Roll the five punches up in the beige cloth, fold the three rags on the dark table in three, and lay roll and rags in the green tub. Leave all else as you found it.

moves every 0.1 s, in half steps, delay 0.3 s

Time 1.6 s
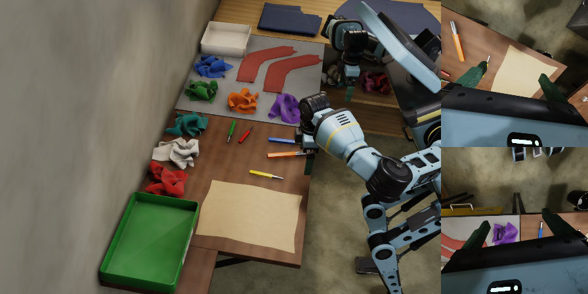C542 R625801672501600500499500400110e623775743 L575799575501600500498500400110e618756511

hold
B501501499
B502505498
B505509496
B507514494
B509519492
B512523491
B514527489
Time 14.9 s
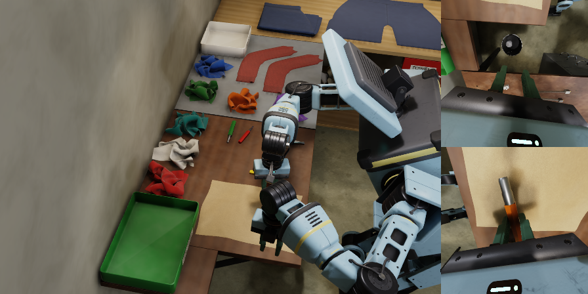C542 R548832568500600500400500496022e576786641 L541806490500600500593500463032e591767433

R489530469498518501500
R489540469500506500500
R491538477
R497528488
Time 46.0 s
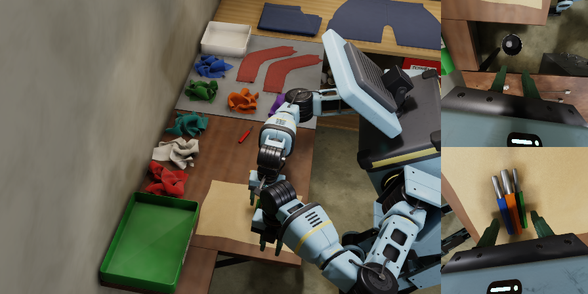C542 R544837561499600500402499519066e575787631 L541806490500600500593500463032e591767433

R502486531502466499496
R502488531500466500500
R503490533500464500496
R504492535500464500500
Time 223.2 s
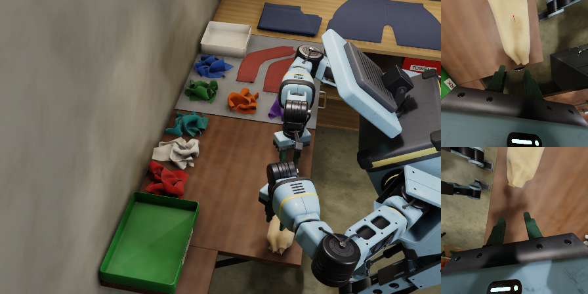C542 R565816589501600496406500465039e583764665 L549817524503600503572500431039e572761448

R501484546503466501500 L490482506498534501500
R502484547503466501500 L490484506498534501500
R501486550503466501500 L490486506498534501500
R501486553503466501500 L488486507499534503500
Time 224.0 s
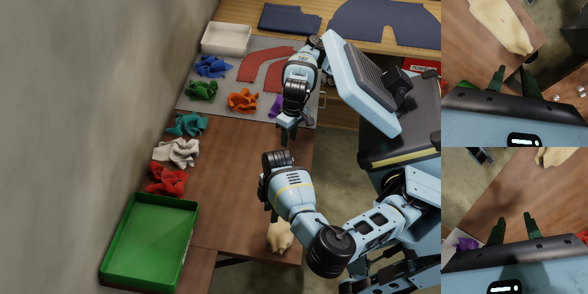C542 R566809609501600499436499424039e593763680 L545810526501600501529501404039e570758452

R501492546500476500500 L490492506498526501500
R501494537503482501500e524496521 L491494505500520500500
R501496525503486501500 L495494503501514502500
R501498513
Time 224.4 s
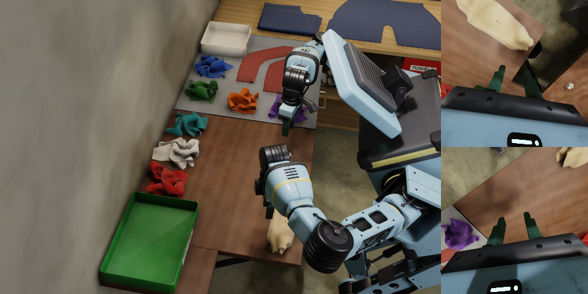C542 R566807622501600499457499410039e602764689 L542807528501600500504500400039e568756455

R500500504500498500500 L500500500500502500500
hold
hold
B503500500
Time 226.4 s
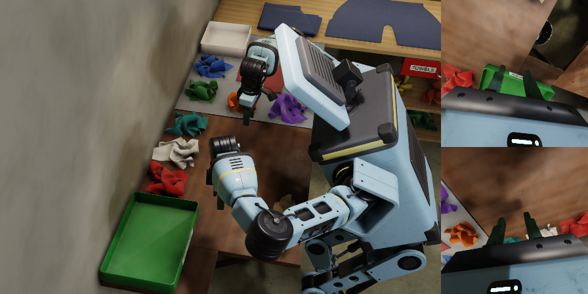C542 R532806632500600500463500407039e570764698 L507807535500600500497500400039e534756462

hold
R496500500
R480500505501506502500
R461500509502510503500
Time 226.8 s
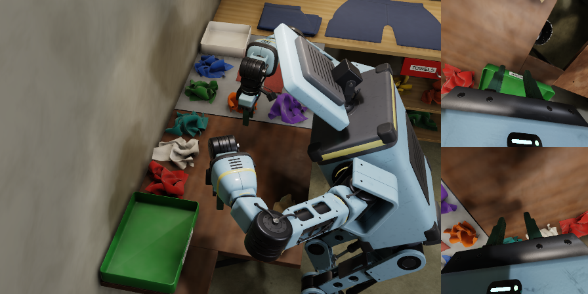C542 R532806632500600500463500407039e569764698 L507807535500600500497500400039e533756462

R439504515505516504500
R422506518506520506500
R417508521507522508500
R417510521507524508497
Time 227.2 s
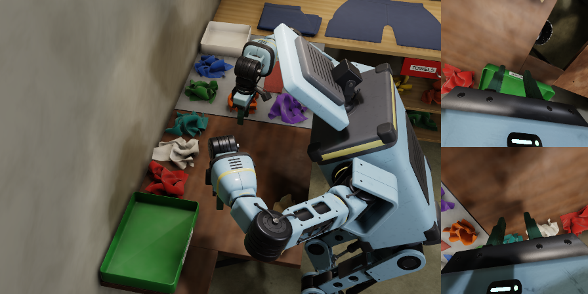C542 R526806633499600501458500409039e568764697 L507807535500600500497500400039e533756462

R417514521505524509500e475498473
R417518521506524510500e473500470
R418522522508524509500e471504466
R420528521507524508500e474508467
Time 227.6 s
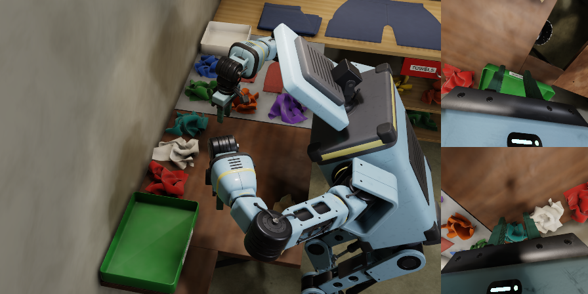C542 R508809638495600507443503418036e563765692 L507807535500600500497500400039e533756462

R421530523506524510500
R424536524506526510497
R427542522508526509500
R431548522508526509500
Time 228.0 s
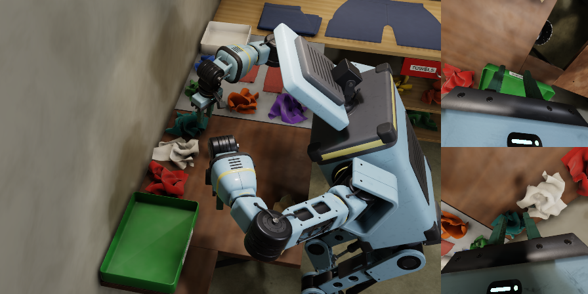C542 R489815643491599513428502431036e555766683 L507807535500600500497500400039e533756462

R438556520508522509500
R447560520505518509500
R459560517
R470554513501504502500
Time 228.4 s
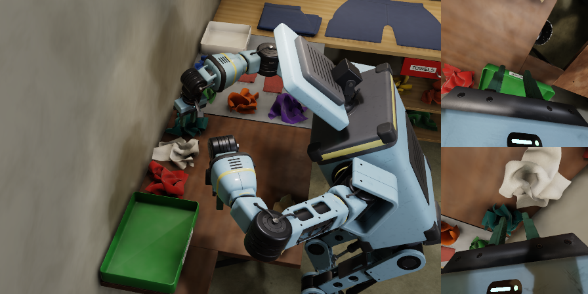C542 R476823647488597520417501444033e550769675 L507807535500600500497500400039e533756462

R482544508
R489532504
R495516503
hold
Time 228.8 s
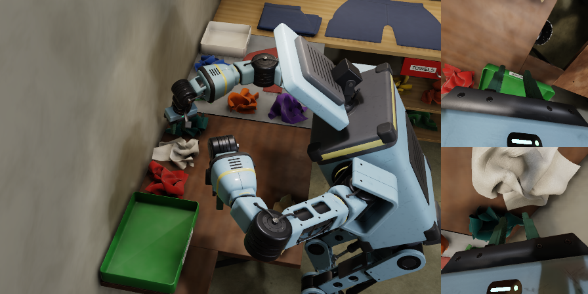C542 R468836650488597522413501450033e546776668 L507807535500600500497500400039e533756462

hold
hold
R499510494
R498520489
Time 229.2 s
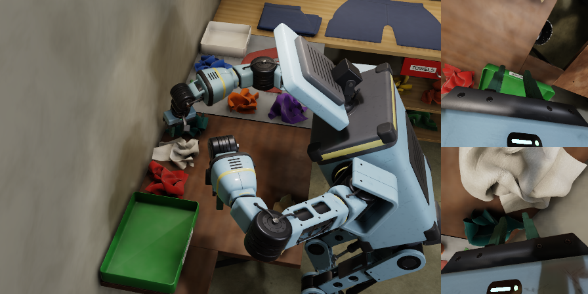C542 R467839651487597523414500450033e546778666 L507807535500600500497500400039e533756462

R498528489
R499526494
R501516497
hold
hold
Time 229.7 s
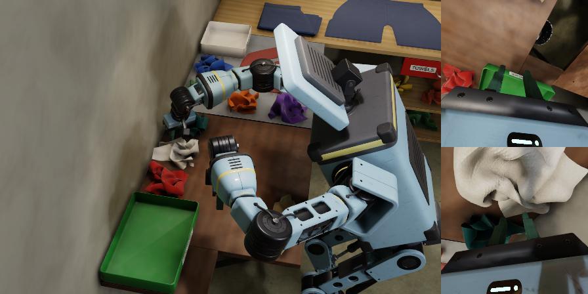C542 R467842649487597523413500450033e545780665 L507807535500600500497500400039e533756462

hold
R500502500
R500504500
R498506501
R498508501
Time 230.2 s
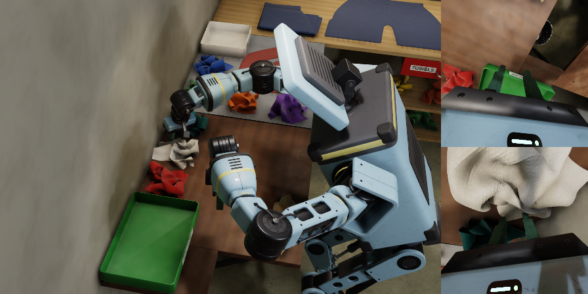C542 R467845649487597522414500450033e545781664 L507807535500600500497500400039e533756462

R498508501
R499506503
R499504503500500500497
R499504503500500500496
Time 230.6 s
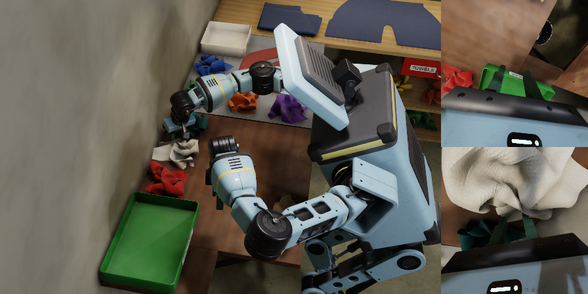C542 R467846649487597522414500450033e545782664 L507807535500600500497500400039e533756462

hold
R500504500500500500503
hold
hold
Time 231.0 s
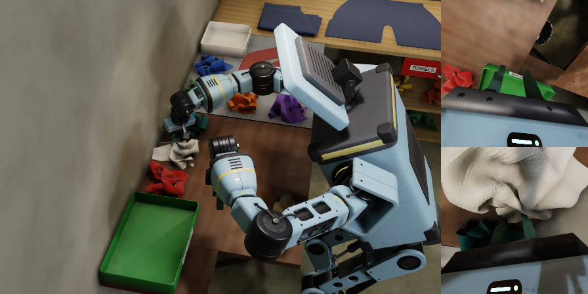C542 R467846649487597522414500450030e545782664 L507807535500600500497500400039e533756462

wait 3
R498506501
R498506501500500500494
hold
R501508502
hold
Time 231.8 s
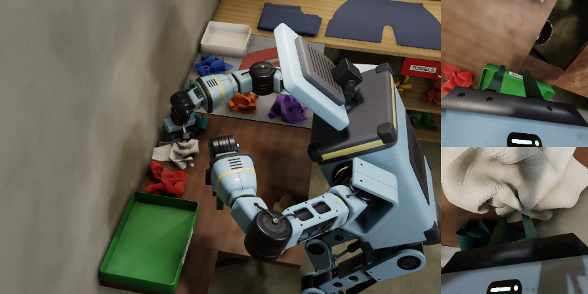C542 R467846649487597523414500450033e545782664 L507807535500600500497500400039e533756462

R501508502500500500496
hold
hold
hold
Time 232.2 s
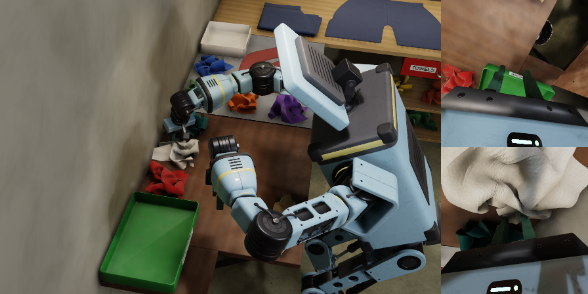C542 R467846649487597523414500450023e545782664 L507807535500600500497500400039e533756462

R498508501500500500495
hold
hold
hold
R500508500500500500496
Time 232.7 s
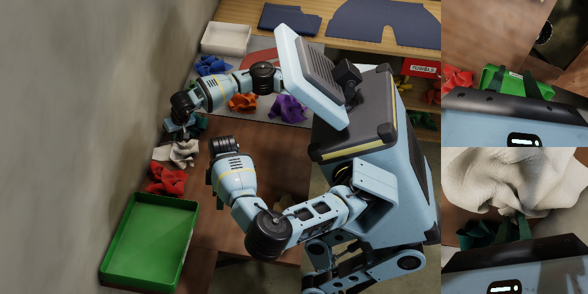C542 R467846650487597523414500450018e545782664 L507807535500600500497500400039e533756462

hold
hold
hold
R500508500499500498496
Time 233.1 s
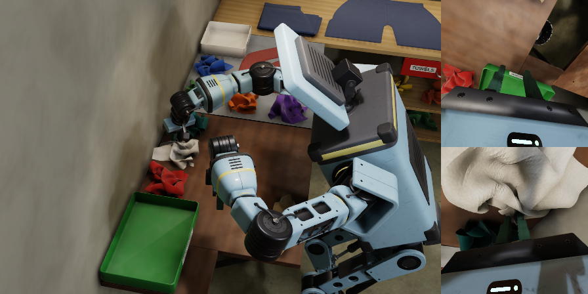C542 R467846649487596523414500450014e545782664 L507807535500600500497500400039e533756462

hold
R500508500500500500497
hold
R501508502
hold
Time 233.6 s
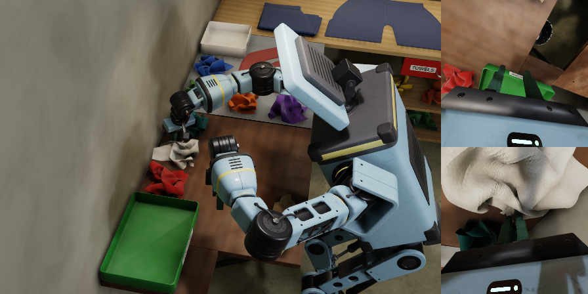C542 R467846649487597523414501449005e545782664 L507807535500600500497500400039e533756462

R501508502500500500495
hold
hold
hold
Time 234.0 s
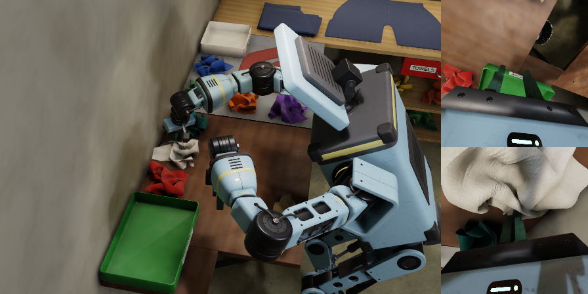C542 R467846649487597523414500449003e545782664 L507807535500600500497500400039e533756462

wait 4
R503490501
R503470498
R504446495
R509432492
R509424492498502501500
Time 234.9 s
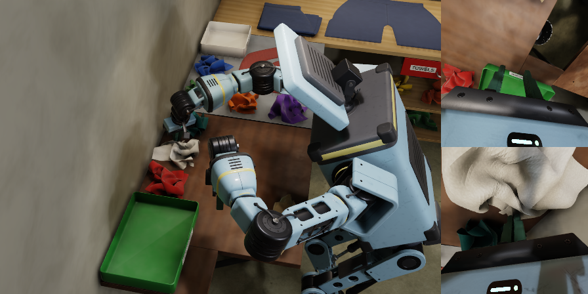C542 R467845650487596523414500449002e545782664 L507807535500600500497500400039e533756462

R512426493497506502500
R514426492496510505500
R517428490493512508500
R517426490492514510500
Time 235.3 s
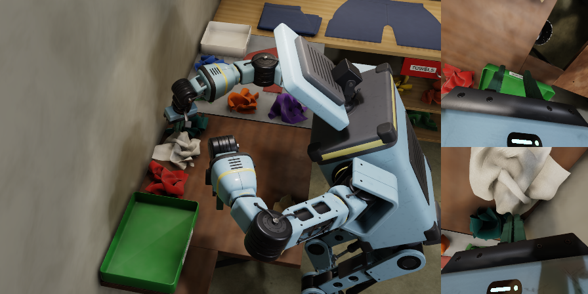C542 R469828648486597522413499451002e547773668 L507807535500600500497500400039e533756462

R519430489492514510500
R520428486492514510500
R522430487493514508500
R524432486493516508500
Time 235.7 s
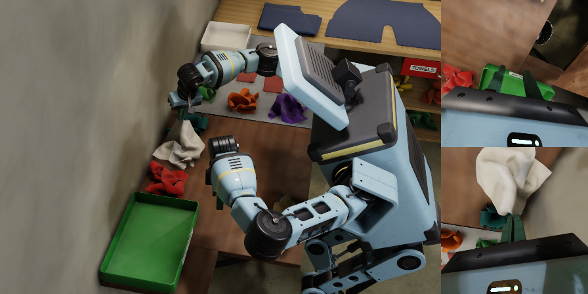C542 R472814646482597519409491459002e549767672 L507807535500600500497500400039e533756462

R525430488492516510500
R527432487492514510500
R529432486492514510500
R530432485492516510500
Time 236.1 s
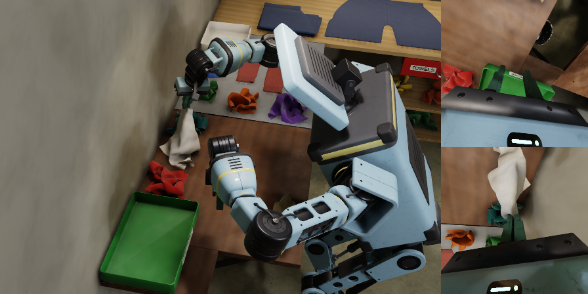C542 R477799643477596516406483470002e552761676 L507807535500600500497500400039e533756462

R530434485492514510500
R530434485493514511500
R532436484493516511500
R534436483492516510500
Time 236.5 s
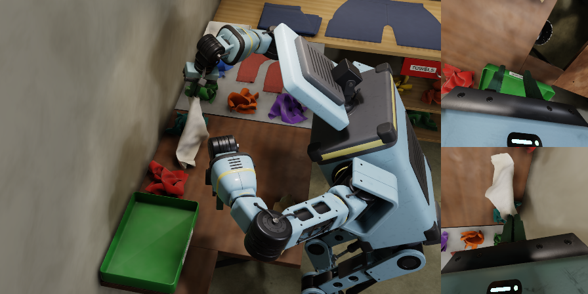C542 R484782639471595513405473483002e556753680 L507807535500600500497500400039e533756462

R537436483492516510500
R538436485492516510500
R538438485493516511500
R538438485491516512500
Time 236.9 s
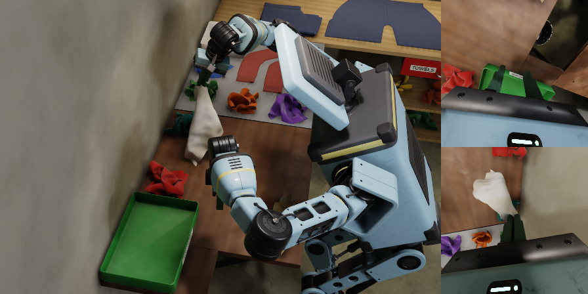C542 R490770636465593511406466494002e559748681 L507807535500600500497500400039e533756462

R539440484490516511500e520468502
R535446484492514510500e519470501
R530454487493512508500e515474498
R523468491494510506500
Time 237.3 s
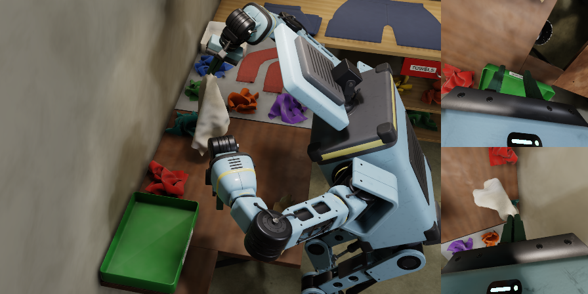C542 R498757633459591510410458507002e562742682 L507807535500600500497500400039e533756462

R516478495498508504500
R508488498499504503500
hold
R500500500
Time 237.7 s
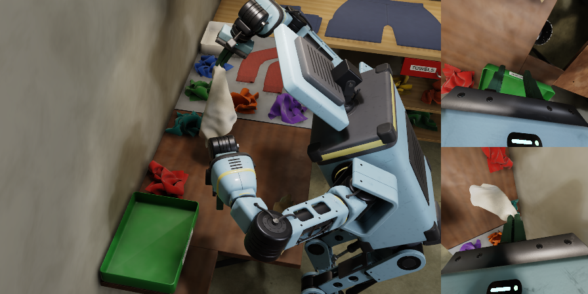C542 R504748631455589509413454517002e566737682 L507807535500600500497500400039e533756462

hold
hold
hold
hold
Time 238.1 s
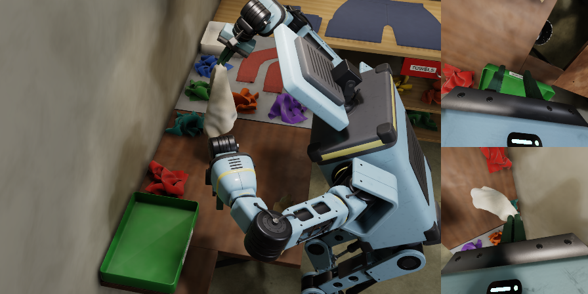C542 R505747631454588510414453518002e566736682 L507807535500600500497500400039e533756462

hold
hold
hold
hold
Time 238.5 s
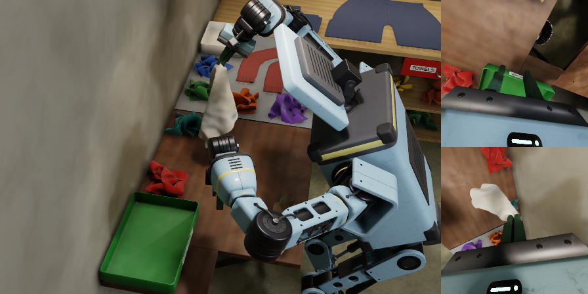C542 R505747631454588510414453518002e566736682 L507807535500600500497500400039e533756462

hold
hold
hold
hold
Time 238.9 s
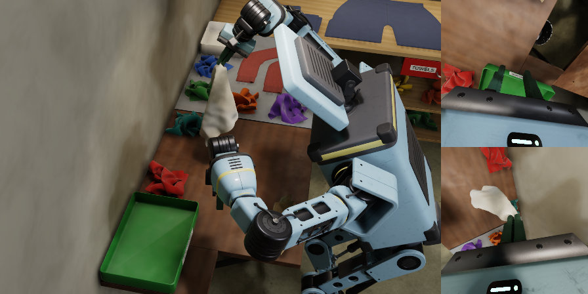C542 R505747631454588510414453518002e566736682 L507807535500600500497500400039e533756462

hold
hold
hold
hold
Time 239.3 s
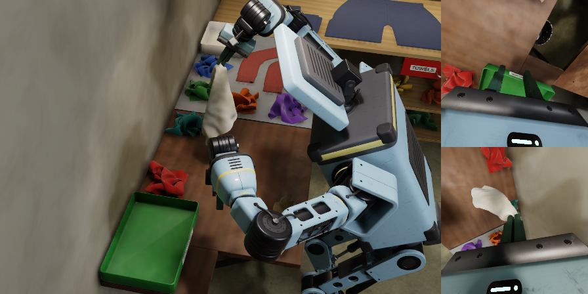C542 R505747631454588510414453518002e566736682 L507807535500600500497500400039e533756462

hold
hold
hold
hold
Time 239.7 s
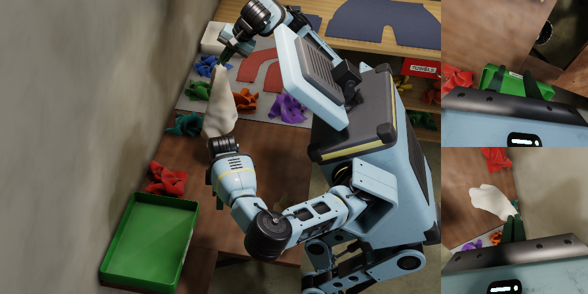C542 R505747631454588510414453518002e566736682 L507807535500600500497500400039e533756462

hold
hold
hold
hold
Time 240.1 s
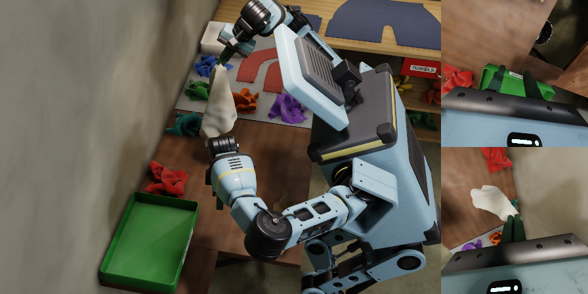C542 R505747631454588510414453518002e566736682 L507807535500600500497500400039e533756462

hold
hold
hold
hold
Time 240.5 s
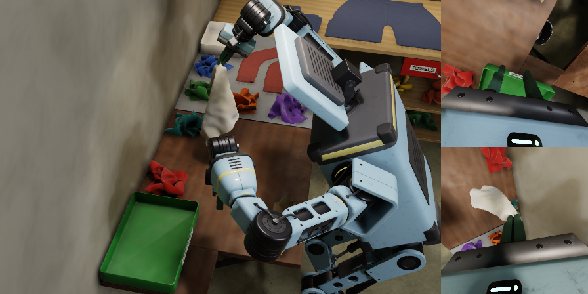C542 R505747631454588510414453518002e566736682 L507807535500600500497500400039e533756462

hold
hold
hold
hold
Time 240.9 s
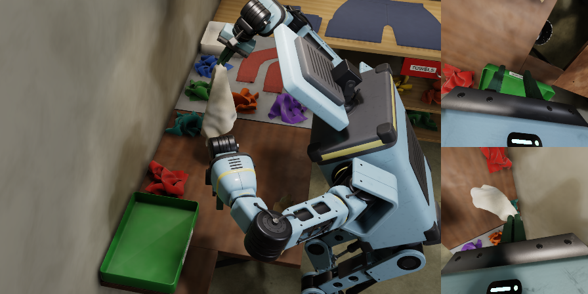C542 R505747631454588510414453518002e566736682 L507807535500600500497500400039e533756462

hold
hold
hold
hold
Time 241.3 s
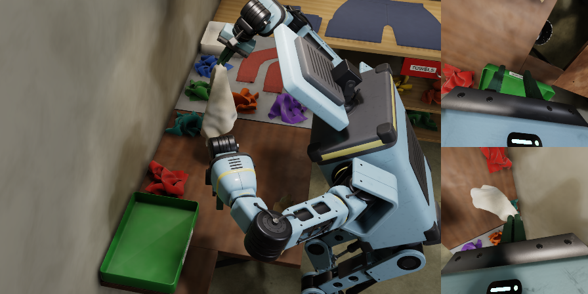C542 R505747631454588510414453518002e566736682 L507807535500600500497500400039e533756462

hold
R500500500498502501500
R500500500496508500500 L499498503504496500500
R500500500491514501500 L498496508508490498500
R500500500488522503500 L495494512514484496500
R501500502484528505500 L495494515518482494500
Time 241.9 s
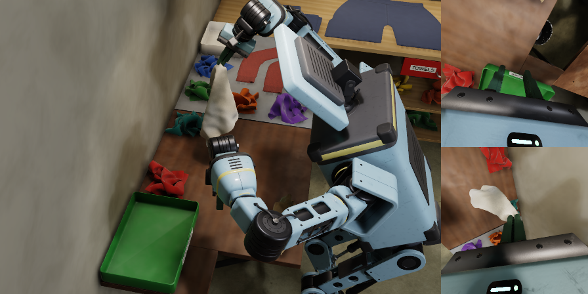C542 R505747630454588510414453519002e566736682 L507807535500600500497500400039e533756462

R501498502484532505500 L495494515519480493500
R500498500483532503500 L496492516518478494500
R500500500483532503500 L496492516518478494500
R501500502483530503500 L495494519518480492503
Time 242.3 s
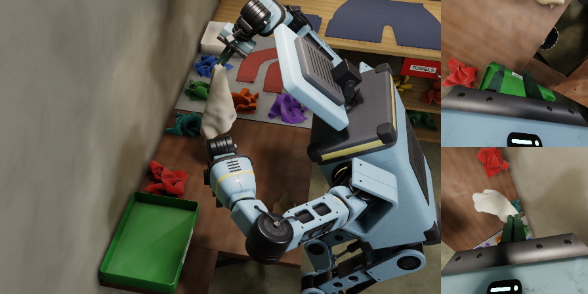C542 R505747631454588509419454535002e566736682 L506805537502600509508509401039e534758460

R499500503483530503500 L495494519518480492500
R499500503483532503500 L495494519517480490500
R501500502483532503500 L495494519517480490500
R501500502484532505500 L496496521519480489500
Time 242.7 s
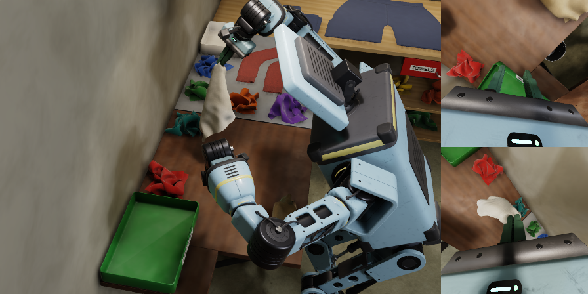C542 R505747631454588509433459561002e566736682 L505804542505597525526523406042e536760458

R500500500484532505500 L496496521519480489500
R500500500483532503500 L496494521516482488500e502504496
R501498502483532503500 L495494524515482486500e500500500
R501500502483530503500 L495496524517482485500
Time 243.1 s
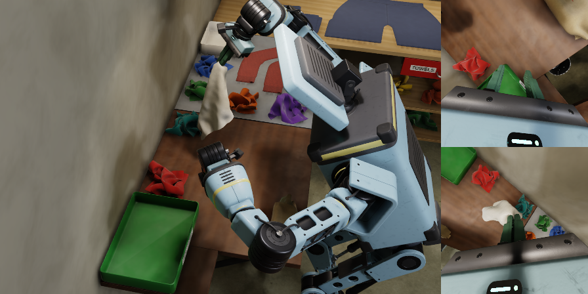C542 R505747631454588509448465578002e567736683 L504803546508593537540531414042e536762457

R501500502483530503500 L495496524517482485500
R500500500483532503500 L495496524517482485500
R500500500484532505500e505494501 L496496525517482485500
R499500503484530505500 L496496525517484485500
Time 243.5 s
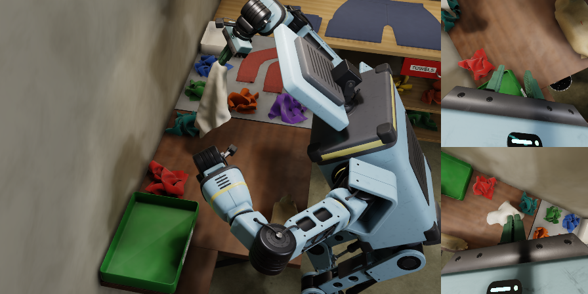C542 R505747631454588509469474592002e567736683 L503801550511587549555536424042e536763457

R501498502483530503500 L496496525516484484500
R501500502483532503500 L497496527516484484500
R500500500483532503500 L497498527515484482500
R500500500483532503500 L497498527517486481500
